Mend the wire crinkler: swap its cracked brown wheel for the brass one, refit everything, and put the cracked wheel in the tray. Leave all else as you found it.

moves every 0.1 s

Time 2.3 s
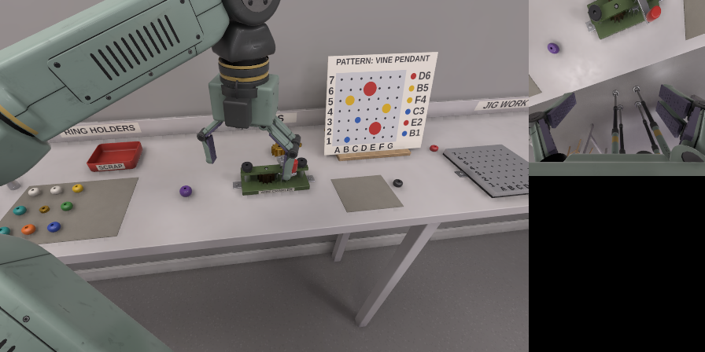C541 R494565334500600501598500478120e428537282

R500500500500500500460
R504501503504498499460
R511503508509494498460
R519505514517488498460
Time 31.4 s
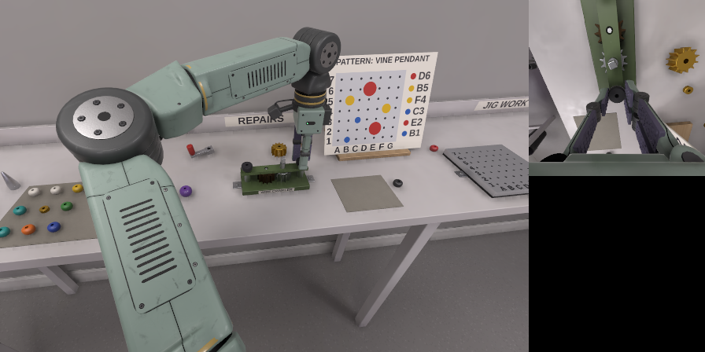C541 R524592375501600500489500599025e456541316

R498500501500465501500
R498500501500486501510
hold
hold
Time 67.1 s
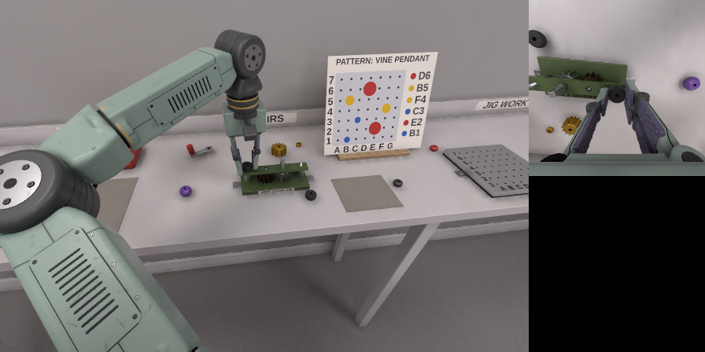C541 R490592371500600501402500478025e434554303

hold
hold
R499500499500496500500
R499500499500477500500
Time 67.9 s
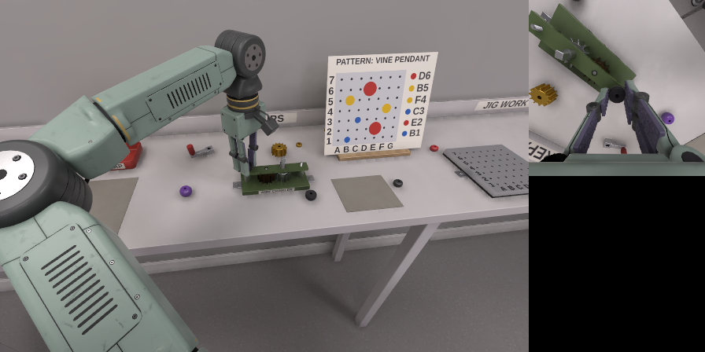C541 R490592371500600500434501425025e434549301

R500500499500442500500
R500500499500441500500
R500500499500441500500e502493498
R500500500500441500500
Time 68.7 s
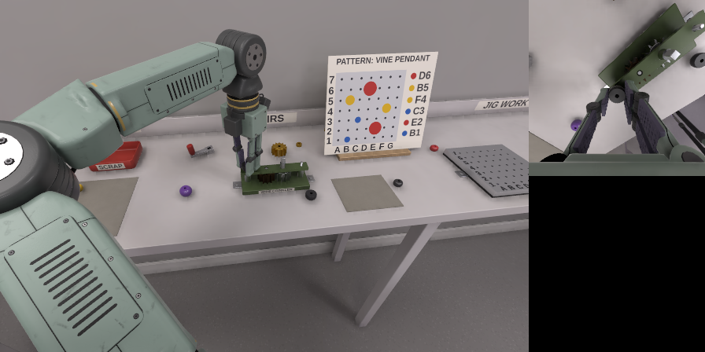C541 R490592371500600500588500452025e435543300

R500500500500443500500e499502501
R500500500500442500500e499502501
R500500500500441500500e500500500
R500500501500442500500e500501500
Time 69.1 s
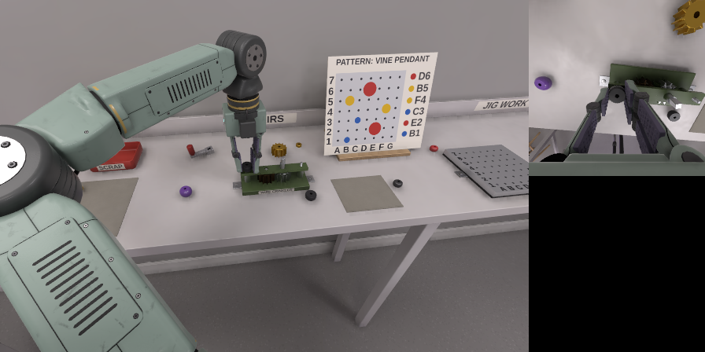C541 R490592370500600500597500523025e436543300

R499500501500443500500
R499500501500442500500e499501499
R499500501500442500500e499500499
R499500501500442500500e499502500
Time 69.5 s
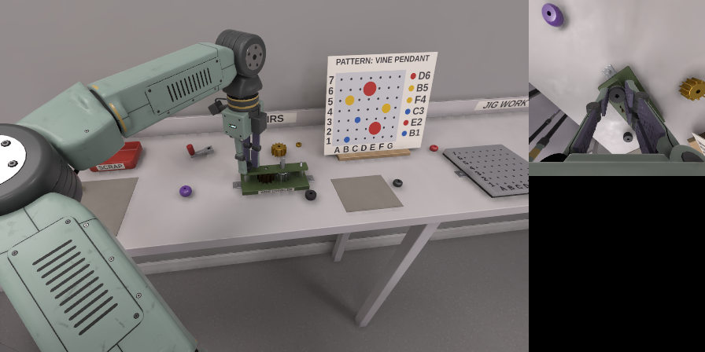C541 R490592371500600500548500588025e436543300

R499500500501443500500e499500499
R499500500500441500500
R499500500500446500500
R499501500500464501500
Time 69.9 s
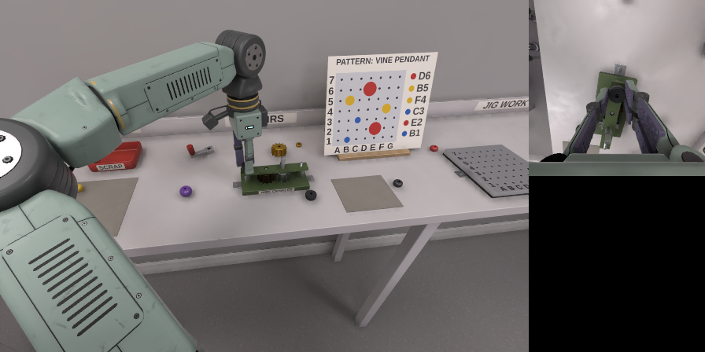C541 R491592371501600500460500592025e436540298

R499500500500486501510
hold
R499500500500500500500
hold
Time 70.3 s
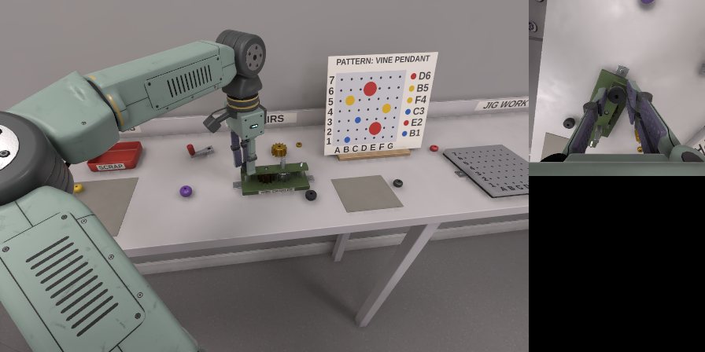C541 R490592371500600500449500586035e437539298

hold
hold
R500500500500523500500
R500500500500547500500e495517506
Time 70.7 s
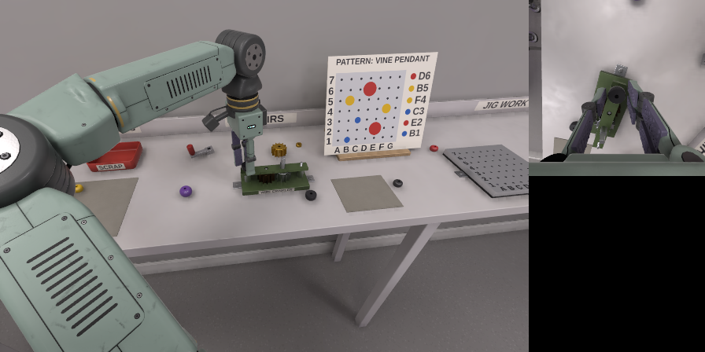C541 R490592371500600500459500591035e436540298

R500500500500558500500
R500500500500558500500
R500500500500558500500
R500500500500558501500
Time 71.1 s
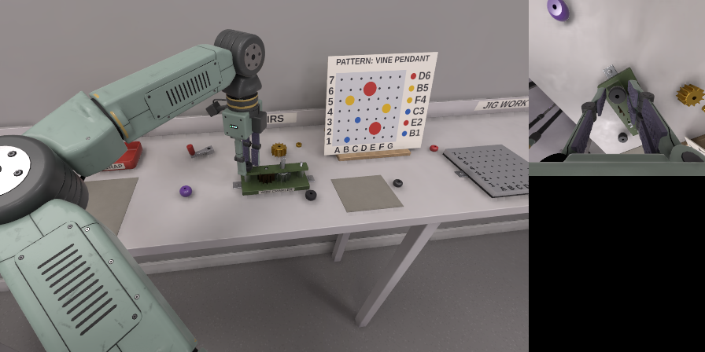C541 R490592371500600500549500587035e435547301

R500500500500557500500
R500500500500558500500
R500500500500558500500e500504502
R500500500500558500500
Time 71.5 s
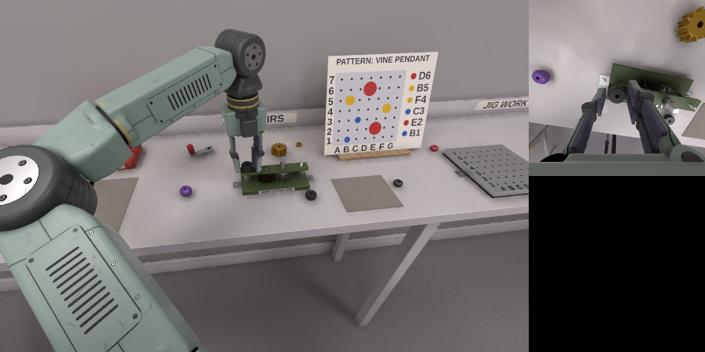C541 R490592371500600500595500532035e434552303

R500500500500557500500e500502501
R500501500500557500500e500497498
R500500500501558500500
R500499500500558500500e499504501
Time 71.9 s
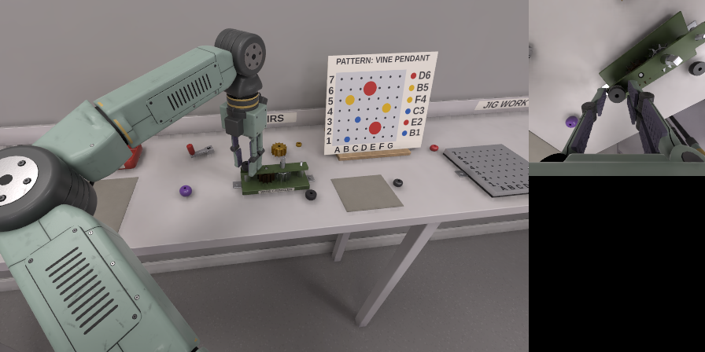C541 R490591371500600501582500442035e434552303

R500500500500557500500e500498500
R500500500500558500500
R500500500500558500500e500499499
R500501501500558500500e501497499
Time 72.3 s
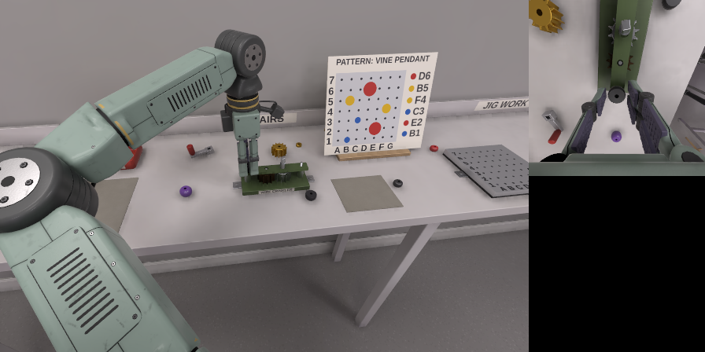C541 R490592371500600500512500401035e434552303

R500500500500558500500
R500499500500558500500e500498499
R500500500500558500500
R499500500500558500500e499504501
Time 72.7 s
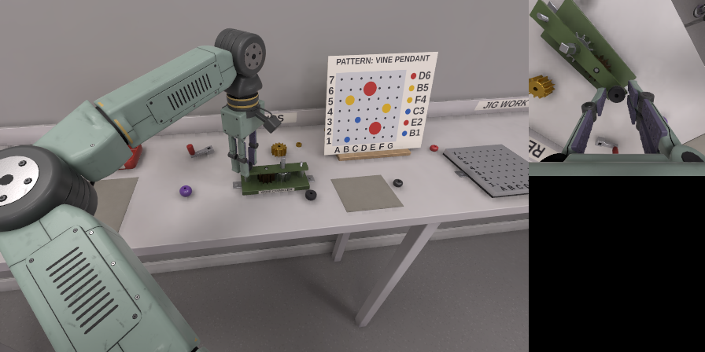C541 R490592371500600500434500425035e434552303

R500501500500558500500e500498499
R500500500500553500500
R500499499500534500500
R500500500500513500500
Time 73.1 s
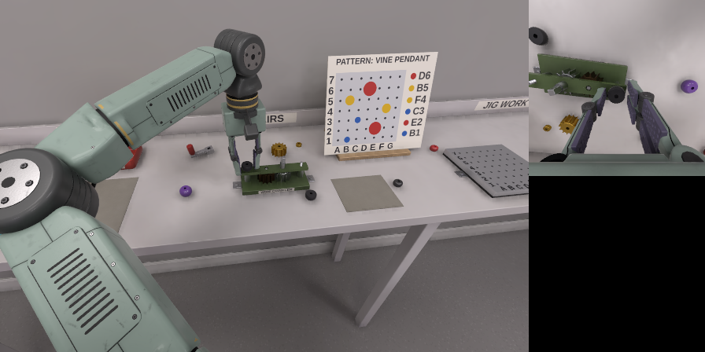C541 R490592371500600500403500476035e434553303

hold
R500500500500500500465
hold
hold
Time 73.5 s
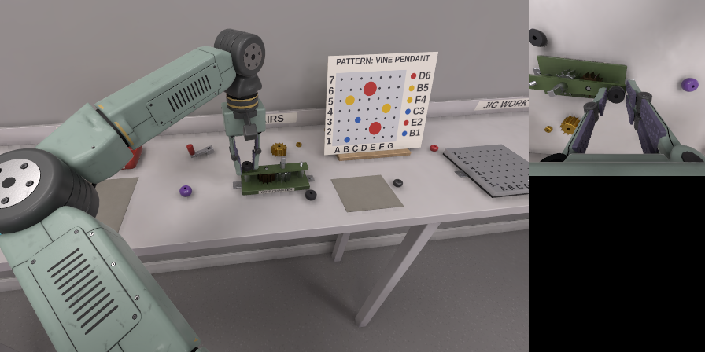C541 R490592371500600500403501477027e434553303

hold
hold
hold
hold
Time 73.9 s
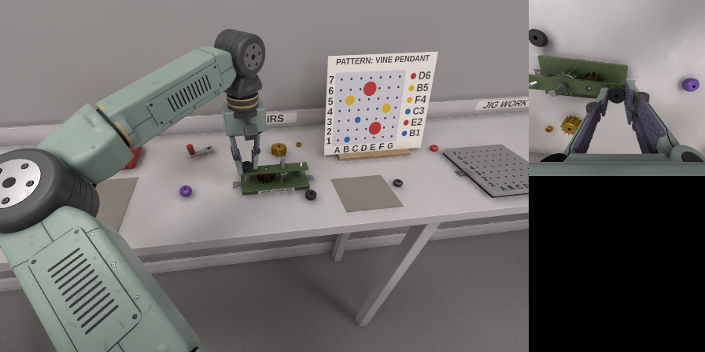C541 R490592371501600500403501477025e434553303

hold
R499500500500496501500e501495499
R499500500500477501500e501490496
R499500500500455500500
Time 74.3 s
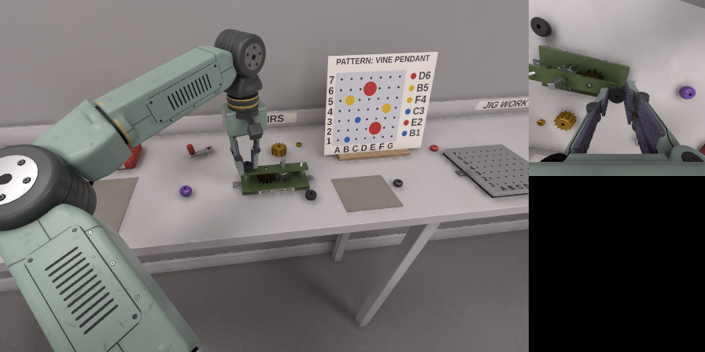C541 R490592371500600500406500465025e434551303

R499500500500443500500
R499500500500441500500
R499500500500442500500
R499500500500441500500
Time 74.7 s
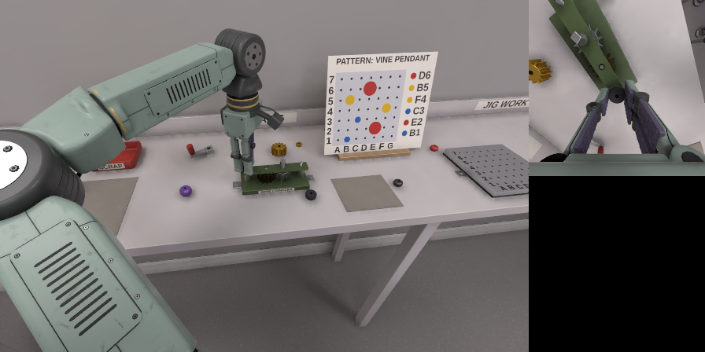C541 R490592371500600501472501404025e435545300

R499500500500441500500e502492498
R499500500500442500500e501496499
R499500500500441500500e499503501
R499500500499440500500
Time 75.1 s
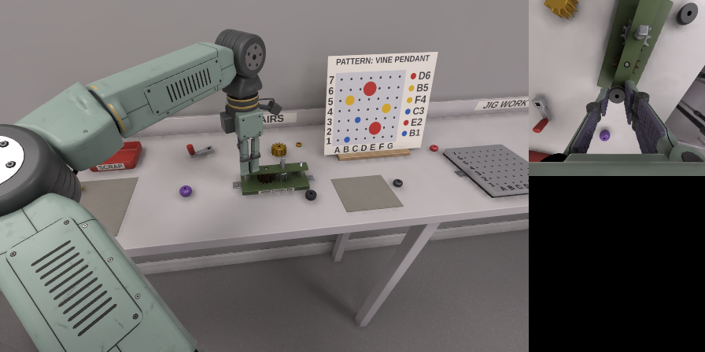C541 R490592371500600501543501410025e435543300

R500500500499441500500e500501501
R500500500500441500500e500500500
R500500500500443500500e500499499
R499500500500443500500e500501500
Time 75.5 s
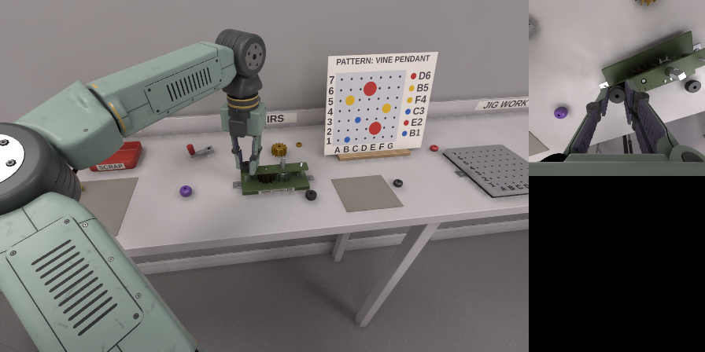C541 R490592371500600500598500482025e436543299

R499500500500442500500
R500500500500441500500e500501501
R500500500500441500500e499501500
R500500500500442500500e498505501
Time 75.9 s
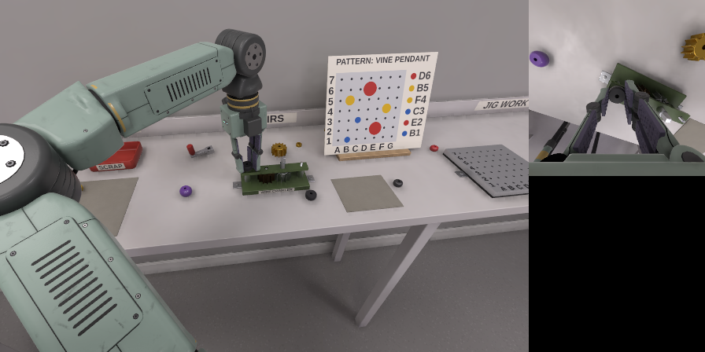C541 R490592371500600500579500561025e436543299

R499500500500442500500e500500500
R499500500500442500500e500501500
R499500500500442500500e500499500
R499501500500441500500
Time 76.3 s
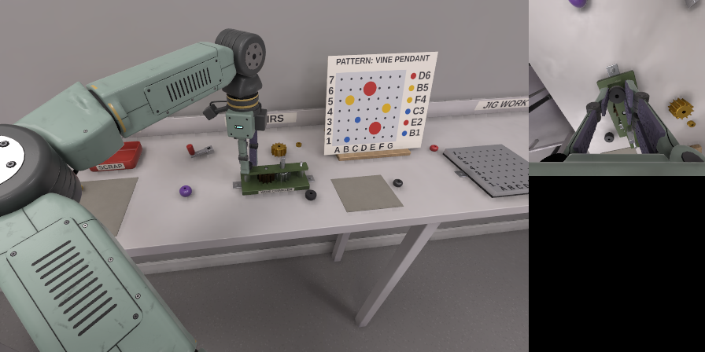C541 R490592371500600500507500600025e435543299

R499501500500442500500e503489496
R499501500500446500500e501499500
R499501500500465500500
R499501500500486500510
